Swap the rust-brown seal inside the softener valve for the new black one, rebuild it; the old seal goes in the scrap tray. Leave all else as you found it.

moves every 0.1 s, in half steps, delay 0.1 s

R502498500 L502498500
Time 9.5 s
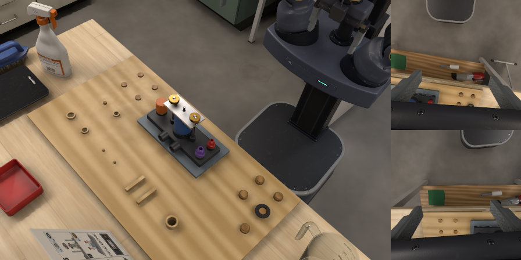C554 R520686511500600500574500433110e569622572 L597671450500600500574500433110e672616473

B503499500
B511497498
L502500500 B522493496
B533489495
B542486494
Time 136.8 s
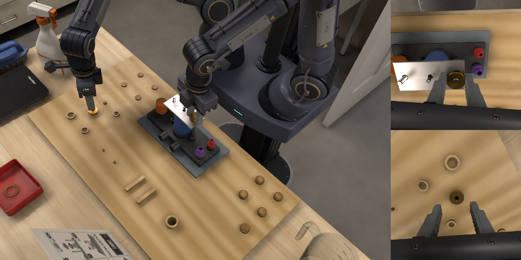C554 R435739446500600500479500598046e454656518 L512719418500600500542500409028e573618443

L502498502500620500500
L502498502500618500500
L502498502500618500500
L502498502500616500500e508502470
L502498500500620500500
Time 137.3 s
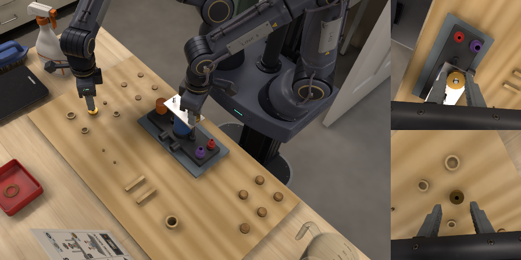C554 R435739446500600500479500598046e454656518 L512719418500600500441500419028e577618434

L502498500500620500500
L502498500500618500500
L502498500500618500500e504504476
L502498500500618500500
L502498500500620500500
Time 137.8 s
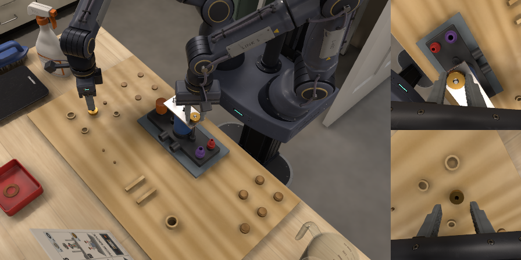C554 R435739446500600500479500598046e454656518 L512719418500600500401500512028e579619427

L502498500500620500500
L502498500500610500514
L502498500500578500500
L502498500500540500500
L500498500500514500500
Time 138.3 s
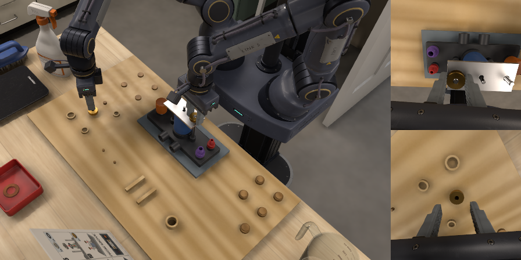C554 R435739446500600500479500598046e454656518 L512719418499600500439500579032e580620421

hold
L504500502
L504500502
hold
hold
L502500500500454500500e494498516
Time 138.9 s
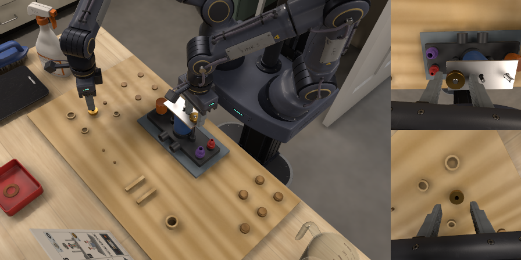C554 R435739446500600500479500598046e454656518 L512719418500600500440500580042e580620421

L502498500500406500500
L502498502500382500500
L502498500500380500500
L504500500500382500500
L502500500500380500500e490494530
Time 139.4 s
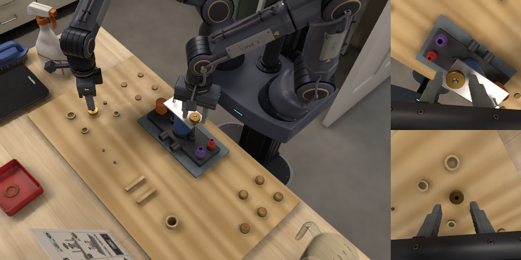C554 R435739446500600500479500598046e455656518 L512719418500600500402500519042e579619426

L502500500500384500500
L502498502500382500500
L504498502500380500500
L504498500500382500500e488498534
L502500500500380500500
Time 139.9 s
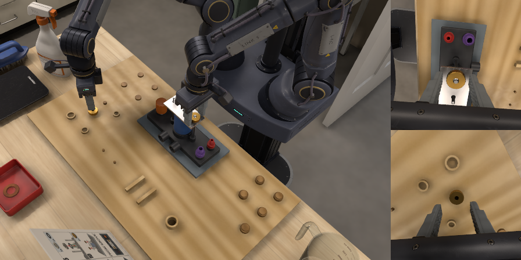C554 R435739446500600500479500598046e454656518 L512719418500600500444500417042e576618435

L502498500500382500500
L502498500500382500500
L502498500500382500500e482502542
L502500502500380500500
L502500502500384500500
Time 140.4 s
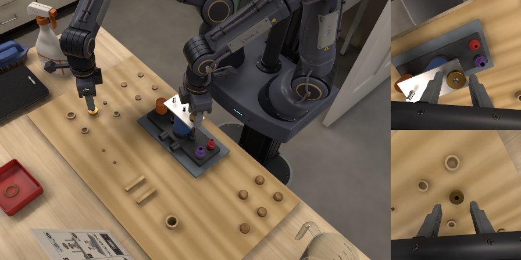C554 R435739446500600500479500598046e454656518 L512719418500600500546500411042e573618445

L504500500500382500500e478510548
L504498500500382500500
L502498500500384500500
L502498500500382500500
L502500500500382500500e468522558
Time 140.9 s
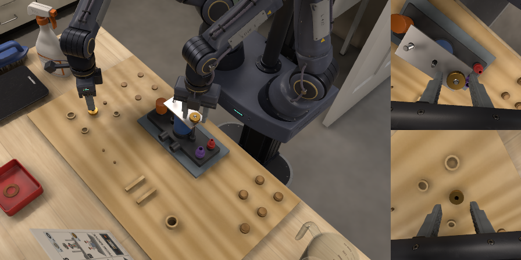C554 R435739446500600500479500598046e455656518 L512719418500600500600500496042e567621458

L502500500500382500500
L504500500500380500500
L504498500500380500500
L504498500498382500500e462538558
L502500500498382500500
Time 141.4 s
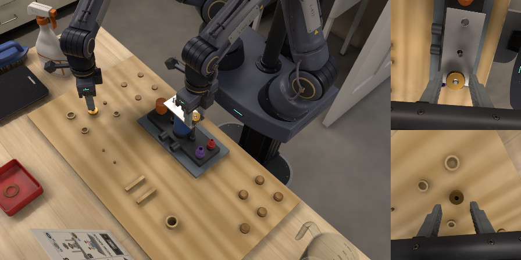C554 R435739446500600500479500598046e455656518 L512719418500600501551499586042e559629473

L502500500500384500500
L502500500500382502500
L502500500500384502500
L504500500500390500460e462550538
L504500500500422500460
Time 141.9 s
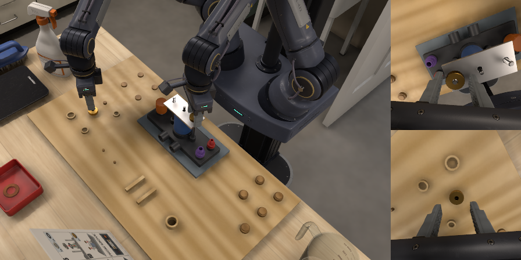C554 R435739446500600500479500598046e454656518 L512719418499600500451500587042e549641485

L502500500500460500460
hold
L504498498
L502498502500500500471
hold
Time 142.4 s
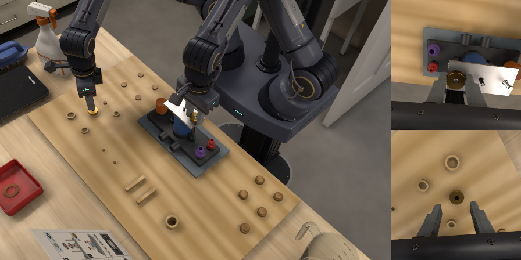C554 R435739446500600500479500598046e454656518 L512719418500600500429500570028e548643486

hold
hold
R502520502 L502498502500548500500
R500542504 L502498502500596500500
R500554504 L502498502502620500500
R500548500 L502498502502620500500
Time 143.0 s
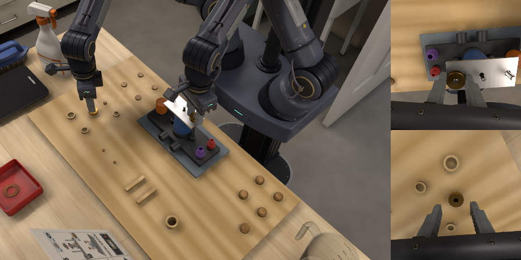C554 R434744446500600500479500598046e453658517 L512719418500600499454501589028e550639483

R504536500 L502498502502622500500e534456452
R504520500500500500460 L502498502502624502500
R502508502500500500460 L502498502502622502500
R502502500500500500460 L502498502502620500500
L502498502502622500500
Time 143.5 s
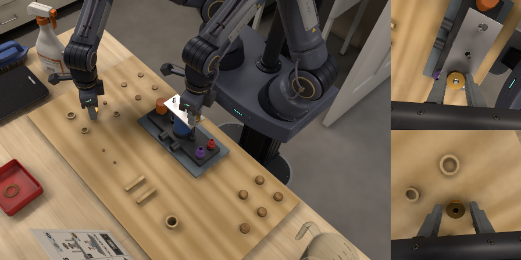C554 R434752446501600500479500598045e451662516 L512719418500600500563500578028e562626469

R502498500500500502461 L502498502502622500500e530472440
L502498502502618500500
L502498502502620500500
L502498502502622500500
L502498502502620500500e520488448
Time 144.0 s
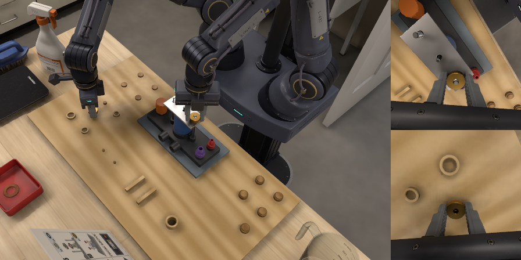C554 R434752446500600500479500598029e452662516 L512719418500600500600500492028e568621456

L502498502500618500500
L502498502500616500500
L502498502500616500500
L502498502502618500500
L502498502502622500500e512500460
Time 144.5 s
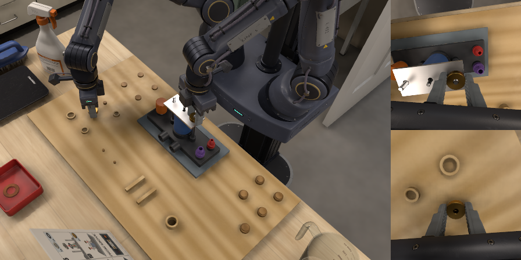C554 R434752446500600500479500598029e452662516 L512719418501600500531499405028e574618441

L502498502502618500500
L502498502500618500500
L502498502502618500500
L502498502502618500500
L502498502502618500500e506502472
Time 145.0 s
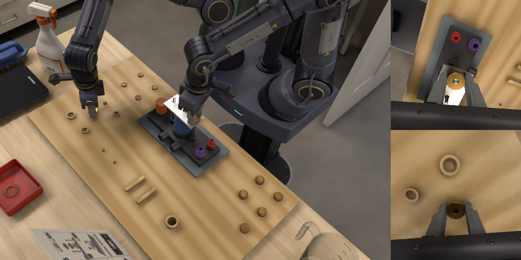C554 R434752446500600500479500598029e452662516 L512720418501600499433500426028e577619432

L502498502502620500500
L502498502502620500500
L502498502502620500500
L502498502500618500500
L502498502500620500500e502504480
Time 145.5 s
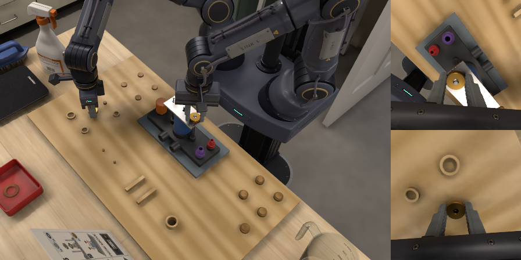C554 R434752446500600500479500598029e452662516 L512720418500600500403500523028e579620424

L502498502500610500515
L502498502500578500514
L502498502500540500500
L502498502500516500500
hold
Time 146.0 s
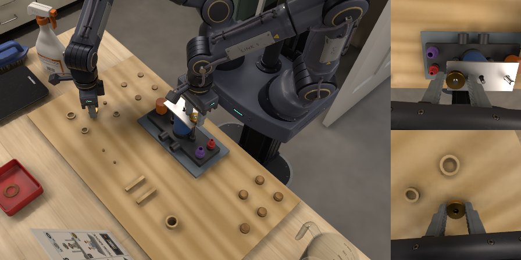C554 R434752446500600500479500598029e452662516 L512719418500600500439500579043e579620422

hold
hold
hold
R502472500 L504476500
R506446500500498500500 L506452498500496500503
R518426496500492500500 L522442486500482500500
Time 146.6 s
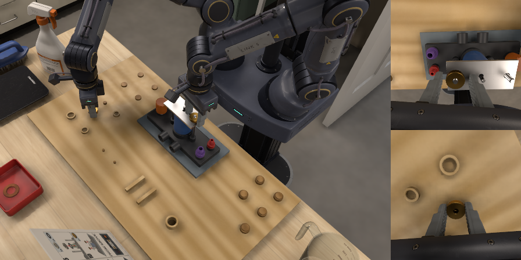C554 R434749446500600500479500598029e453659517 L512717418500600500440500580042e582620422

R534420494500484500500 L544450468500466500509
R556408488500472500500 L570462444500444500500
R576400486500462500500e528460510 L590472430500426500506
R584400486500458500500 L600478424500420500500
R584404486500456498500 L600478424500418500505
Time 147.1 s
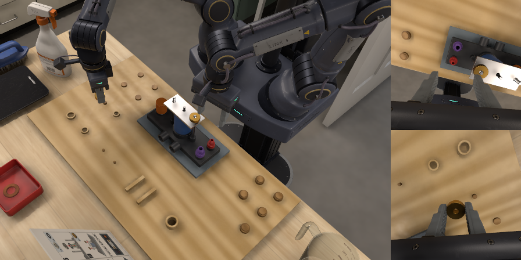C554 R447727444499600500458500591029e460648520 L527706406500600500412500547057e601619422

R592408482500452498500 L600478422500418498500
R598420482502448500500 L596480426500420498504
R606442482502446500500 L580482438500434498500
R612462480500442500500 L562486452500448500500
R618476480500440498500 L536492472500470500500
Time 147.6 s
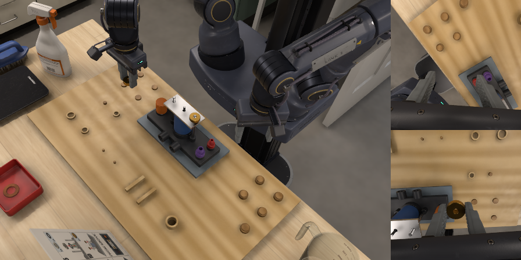C554 R472707439500600500422500563029e466641516 L550701388500600500402500481066e617621425

R614484480500442498500
R602488482500446498500
R582490486500456500500e498508458 L500498502
R550494492498474500500
hold
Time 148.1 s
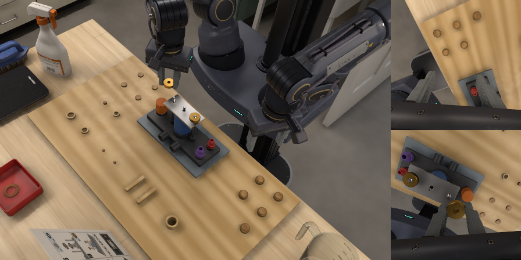C554 R497703434500600500402500521029e467642506 L553701385500600501404500473066e617621425

hold
hold
R500498502
hold
R500498504 L500498504
R498498504
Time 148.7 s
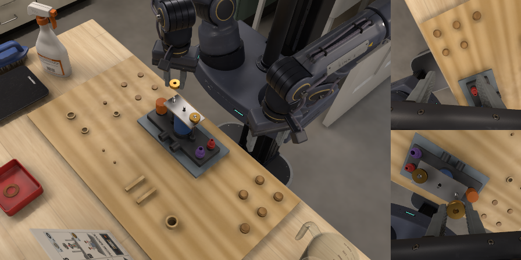C554 R497704434500600500402500520029e467642506 L553701385500600500404500473066e617621425

hold
hold
hold
R502510502500476500500
R502522502500452500500
R502528502502440500500
